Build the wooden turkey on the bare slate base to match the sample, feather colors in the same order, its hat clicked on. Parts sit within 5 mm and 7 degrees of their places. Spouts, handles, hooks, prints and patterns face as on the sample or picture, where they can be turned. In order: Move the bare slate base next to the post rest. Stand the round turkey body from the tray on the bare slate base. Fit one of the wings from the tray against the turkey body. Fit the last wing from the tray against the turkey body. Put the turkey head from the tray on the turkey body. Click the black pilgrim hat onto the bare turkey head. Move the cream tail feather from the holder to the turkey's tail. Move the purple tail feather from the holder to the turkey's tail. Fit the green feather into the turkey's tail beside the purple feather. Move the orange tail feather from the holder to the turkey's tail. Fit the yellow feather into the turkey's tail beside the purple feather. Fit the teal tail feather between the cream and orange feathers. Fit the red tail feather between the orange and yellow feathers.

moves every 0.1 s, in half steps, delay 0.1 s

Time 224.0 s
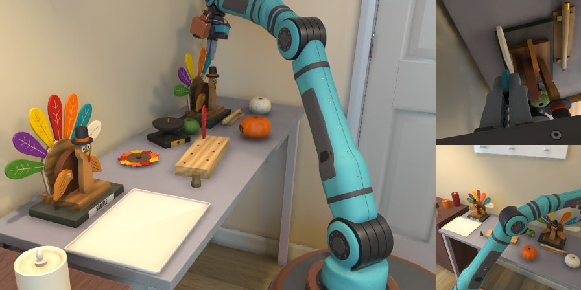C522 R493591696488595472592500460004

R494516481
R492520477
R492518477
R496512482
hold
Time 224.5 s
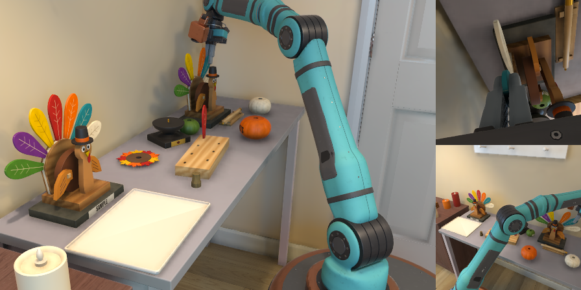C522 R492594692488595472592500460004

R501500494500500502500
hold
hold
hold
R500498498500500500512
hold
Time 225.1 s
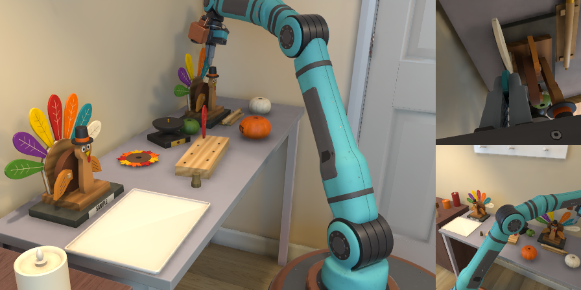C522 R492595692487595471592500460004

hold
hold
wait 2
R502490500
R504480502
R507462509
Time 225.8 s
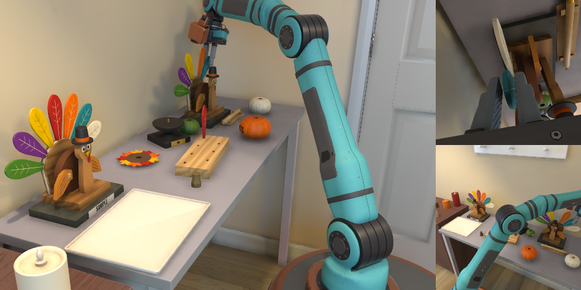C522 R492594692487595471592500460016

R509442513502500500500
R512420517504498498500
R515406512509498495506
R516402479521494486500
R514408439532492479500
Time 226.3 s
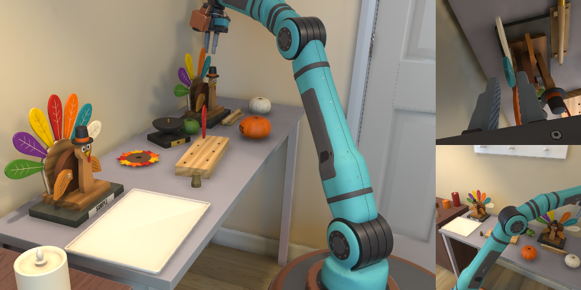C522 R493582695489596474592500461022

R510430396540490478500
R507452370542490478500
R503482362540490480500
R500498357538490484500
R496510355536490485500
